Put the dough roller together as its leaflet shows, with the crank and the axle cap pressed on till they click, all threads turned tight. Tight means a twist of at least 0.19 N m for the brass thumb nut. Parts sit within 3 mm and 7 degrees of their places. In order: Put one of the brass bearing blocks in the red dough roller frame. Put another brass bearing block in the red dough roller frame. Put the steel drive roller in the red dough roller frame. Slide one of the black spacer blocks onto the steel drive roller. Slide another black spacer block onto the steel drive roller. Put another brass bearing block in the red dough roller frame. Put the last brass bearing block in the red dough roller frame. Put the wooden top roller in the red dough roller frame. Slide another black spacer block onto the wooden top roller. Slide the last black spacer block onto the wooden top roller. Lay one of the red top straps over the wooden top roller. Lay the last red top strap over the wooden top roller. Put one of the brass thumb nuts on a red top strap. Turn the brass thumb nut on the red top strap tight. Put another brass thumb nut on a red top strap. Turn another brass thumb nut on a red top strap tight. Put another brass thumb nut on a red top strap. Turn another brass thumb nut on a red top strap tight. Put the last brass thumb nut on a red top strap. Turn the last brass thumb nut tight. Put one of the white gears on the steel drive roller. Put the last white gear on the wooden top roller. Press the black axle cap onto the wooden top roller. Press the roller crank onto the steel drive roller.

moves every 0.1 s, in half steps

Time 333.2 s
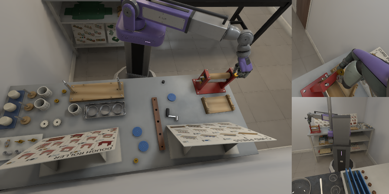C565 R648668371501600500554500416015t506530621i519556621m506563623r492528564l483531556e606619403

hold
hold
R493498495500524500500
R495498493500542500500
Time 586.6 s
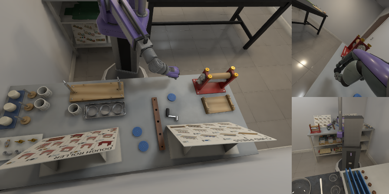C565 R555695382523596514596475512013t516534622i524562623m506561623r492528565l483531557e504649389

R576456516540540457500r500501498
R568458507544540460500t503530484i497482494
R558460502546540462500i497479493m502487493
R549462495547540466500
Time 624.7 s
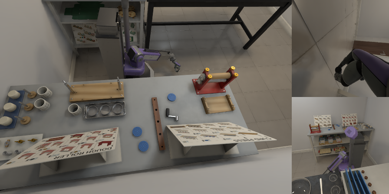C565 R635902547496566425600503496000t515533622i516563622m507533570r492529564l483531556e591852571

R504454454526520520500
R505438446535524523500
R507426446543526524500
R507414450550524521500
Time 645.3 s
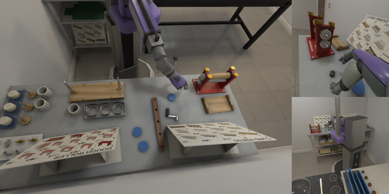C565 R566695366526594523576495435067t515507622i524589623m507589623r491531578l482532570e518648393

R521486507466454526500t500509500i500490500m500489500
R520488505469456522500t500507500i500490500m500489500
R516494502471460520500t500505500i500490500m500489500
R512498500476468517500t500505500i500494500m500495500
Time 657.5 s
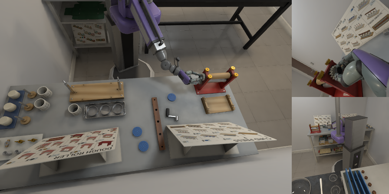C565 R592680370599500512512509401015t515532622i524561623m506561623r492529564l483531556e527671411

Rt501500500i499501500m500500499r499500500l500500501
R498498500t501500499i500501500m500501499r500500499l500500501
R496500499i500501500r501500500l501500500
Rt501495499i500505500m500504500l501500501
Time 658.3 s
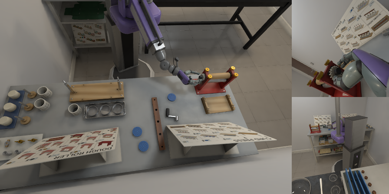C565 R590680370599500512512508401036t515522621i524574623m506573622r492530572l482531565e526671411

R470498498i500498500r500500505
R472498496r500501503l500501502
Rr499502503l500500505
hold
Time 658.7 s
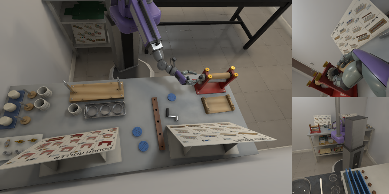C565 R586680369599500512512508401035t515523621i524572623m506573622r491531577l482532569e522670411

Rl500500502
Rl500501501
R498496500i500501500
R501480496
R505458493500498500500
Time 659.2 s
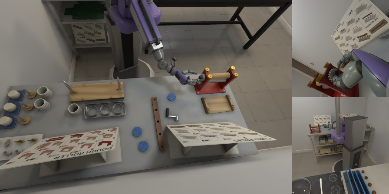C565 R586677368599500512512509401035t515523621i524573623m506573622r491532578l482532570e522669411

R510434489
R512416485502496500500
R517398480504496503500
R522394475507492505500
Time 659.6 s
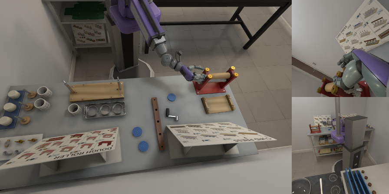C565 R589662366599501514514510402035t515523621i524573623m506573622r491532578l482532570e524656408

R530424470516488512500
R535474464528486520500
R532526456538488531500
R523566449545492540500
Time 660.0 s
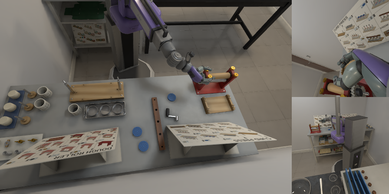C565 R597658357596514526520535408035t515523621i524573623m506573622r491532578l482532570e530642395

R507586446546498547500
R493594445547506553500
R475588446545514555500
R463582448543520556500
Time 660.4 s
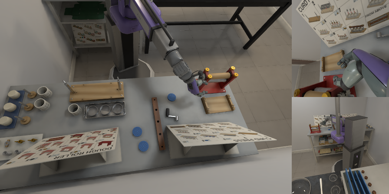C565 R594677346588537530497567426035t515523621i524573623m506573622r491532578l482532570e537640378

R448572455537524557500
R437564455534530559500
R429552458531534557500
R425542459527538556500
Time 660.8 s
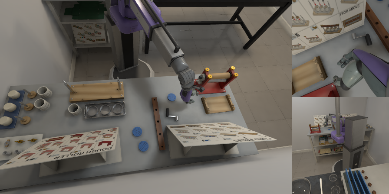C565 R580691337574562524454574450035t515523621i524573623m506573622r491532578l482533570e542639365

R418530463522540558500
R414520464518542557500
R414508464513544556500
R416500466507544553500
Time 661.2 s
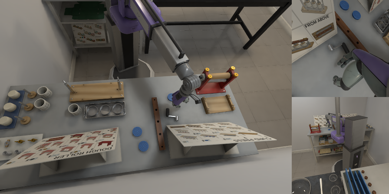C565 R562696328551585513417552479035t515523621i524573623m506573622r491532578l482533570e547637355

R419494469501544551500
R427492472500542546500
R440492478497536540500
R452494483495530534500
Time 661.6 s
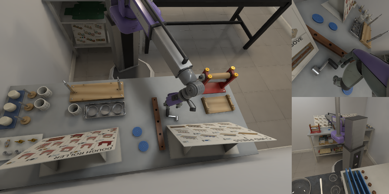C565 R547695322524597501403524505035t515523621i524573623m506573622r491532578l482533570e550637347

R463504489496522526500
R475512495498514518500
R486510498499508510500
hold
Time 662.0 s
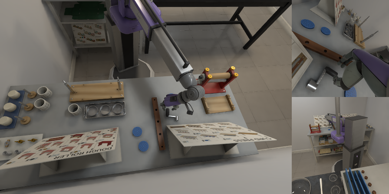C565 R542697320513599498402514514035t515523621i524573623m506573622r491532578l482533570e552641344

R498498502
hold
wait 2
R499512496500496500500
R499528492498492498500t500499500
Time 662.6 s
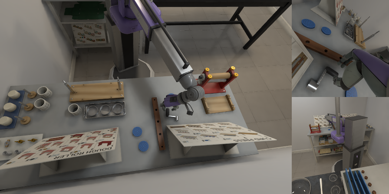C565 R542699320513599498402513512035t515523621i524573623m506573622r491532578l482533570e552642343

R499540492498492498500t501509498i500497500m500496499r500499498l501500500
R499542496t500500501i500501500m500500501r501500500l501500501
R498536498500498500500t499500501i500498500m500499501
R498524500t500511497i499494499m500494498r500499498l501500499
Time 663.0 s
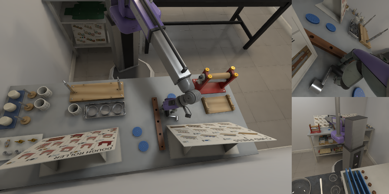C565 R542707318514599499401514509031t515525622i523571623m506571623r492532578l482532570e552649343

R498512502t499500500i500501500m500499500r499500500l500500501
Rt500501500i500501500m500499500l500500501
Rt500494502i501502501m500503501
hold
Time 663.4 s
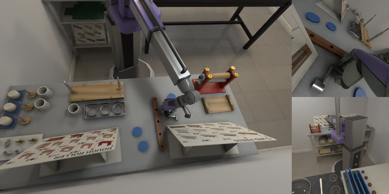C565 R542708319514599499401514509028t515527622i524570623m506569622r491532579l482532570e552651343

Rm500503501r500500499
Rt500503500i500498500m500498501
Rt500506500i500495500m500496501
Ri500493500m500495500
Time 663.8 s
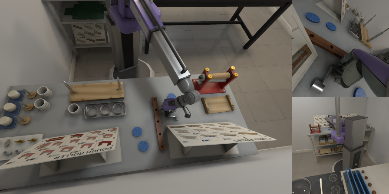C565 R542708319514599499401514509023t515529622i524567623m506567623r491532578l482532570e552651343

Rt500505500i500493500m500494500
Rt500504500i500494499m500494500
Rt500504498i499497499m500498499
Rt501514494i499494498m499495497r500499496l501500498
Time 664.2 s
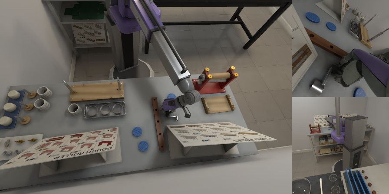C565 R542708319514599499401514509019t515530622i524563623m506564623r491532578l482532570e552651343

Rt503523490i498490497m499491495l502499496
Rt503524490i498488497m499489495r501499496
Rt503522491r501499496l502499496
R498498502r500499496l501499496
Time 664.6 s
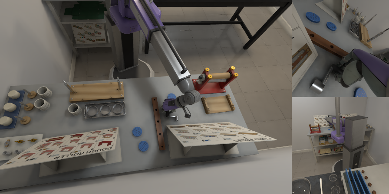C565 R542708318514599499401514509016t515532621i523563623m506564622r492530574l483531565e552651343

Rr500499496l501499496
Rr500499496l501500496
R498494502r500499496l501500497
R500478502500498500500t502522491r500499496l501500497
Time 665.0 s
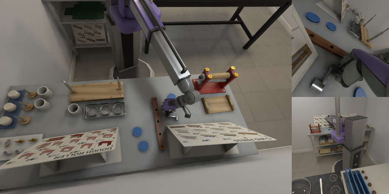C565 R542707319514599499401514509016t515532621i523563623m506564622r492529569l484530560e552651343

R501460504502496498500i499487497r500499496l500500498
R511452512509484493500
R521454521515470490500m500490496r500500496l500501499
R530466530520460485500
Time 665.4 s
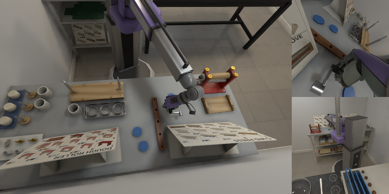C565 R546698322519598509402519495016t514532621i524562623m506564622r492528566l483531557e552642345

R534482535524454483500
R536492535524450483500
R535496537523448481500
R533500539521450481500
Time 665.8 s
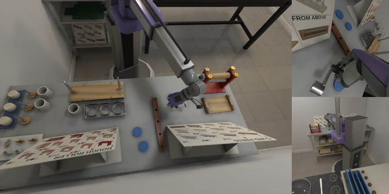C565 R554697330523592533412534466016t514532621i524562623m506564622r492528565l483531557e553639348

R533500539521448481500
R531502539519448480500
R531502539517448480500
R529502538517448480500
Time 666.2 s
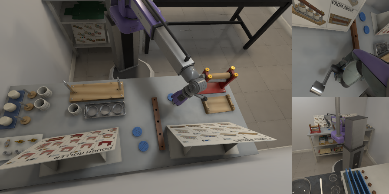C565 R560698338520584550432549445016t514532621i524562623m506564622r492528565l483531557e554639352

R529502538515448478500
R529500538513448478500
R529500538513448480500
R529498538511448479500
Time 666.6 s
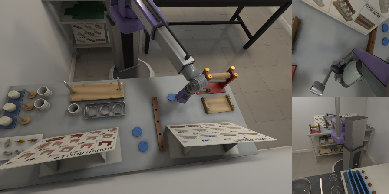C565 R567698347507575565469564430016t514532621i524562623m506564622r492528565l483531557e555640356

R531498537509448479500t504523491r500501498
R532498535507456481500
R530498528506464483500
R529496522504472486500
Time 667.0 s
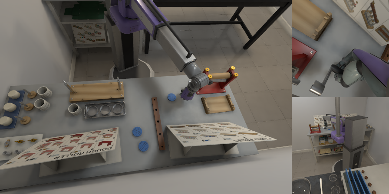C565 R574698353496572569500570428016t515532622i524562623m506564622r492529564l483531557e558641360

R526496516501482492500
R517498508501492496500
hold
hold
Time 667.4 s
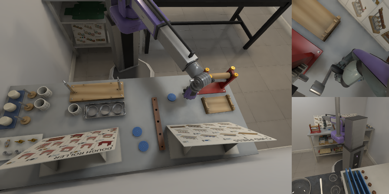C565 R577698355494572569506570429016t515532622i524562623m506564622r492529564l483531557e561641361

R496496501
hold
hold
R506500497
R517502494
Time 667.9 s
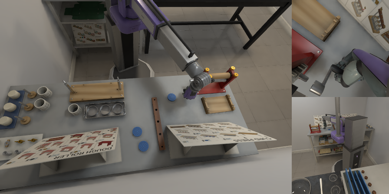C565 R577698355494572569506570429016t515532622i524562623m506564622r492529564l483531557e561641361

R517502496500500502500
R510500501
R506498503
R506496503
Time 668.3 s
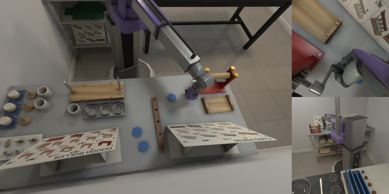C565 R580699354493572569505570429016t515532622i524562623m506564622r492529564l483531557e565641360

R506496503
R506496503
R506498503
R506496503
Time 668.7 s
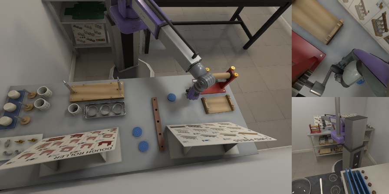C565 R582699354493572569506570429016t514532622i524562623m506564622r492529564l483531557e566641360

hold
hold
hold
hold
R502498502t505523490i497488496
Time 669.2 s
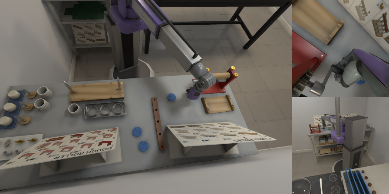C565 R583699355493572569505570429016t515532622i524562623m506564622r492529564l483531557e567641360

R508496503
R510496503
R508498503
R506498503
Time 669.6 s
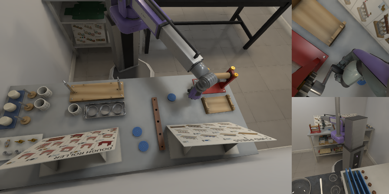C565 R585699355493572569506570429016t515532621i523563623m506564622r492529564l483531557e568641361

R504498503
R499506508504502501500
R496514514506502501500
R496518518508500501500
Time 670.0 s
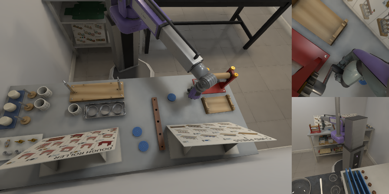C565 R585701357493570572505572431016t515533621i523563623m506564623r492529564l483531557e569643361

R495518522508500501500
R495518524508500501500t505520492i498486496
R493516525506500501500
R495512525506500501500
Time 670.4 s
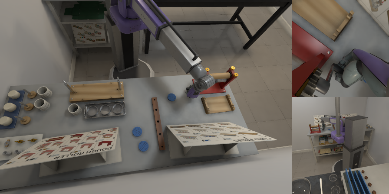C565 R584704362493565575505576435016t516534620i523564623m506565623r492529564l483531557e569647362

R495510525508500501500
R494506527508500501500
R494502527506500501500t503519493m500487495
R496500518504500501500
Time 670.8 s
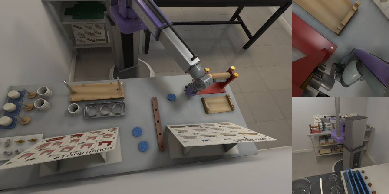C565 R584705367493561579504579439014t516535620i523564623m507564623r492529564l483531557e568649364

R497498508
hold
hold
Rt501509497i499493499m499494498r500500499
Rt500499500i500499500m499500500r500501500l501500500
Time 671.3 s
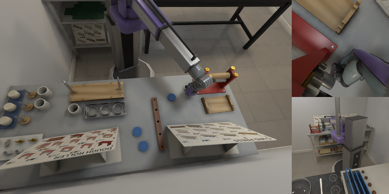C565 R584705367493561579504580440016t516534621i523565623m507564623r493529564l483531557e568649364

Ri500500499m500501500r499500500l500500499
Ri500500499r500500499l499500500
Rt500500499i500500499m501501500r500500499l500500501
Rt500499500i500501500l501500501
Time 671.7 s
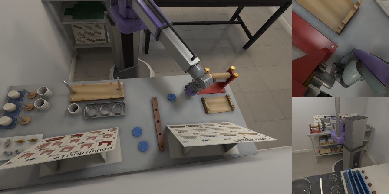C565 R584705367493561579504579439019t516533620i523566622m507566623r493529564l483531557e568649365

Rt500495500i500505500m500505499r500500501l501500501
Rt500493501i500506500r500499505l500499505
Rt499494501r499499507l500501509
Rt499496501i501505501m499502501r499502509l500501506
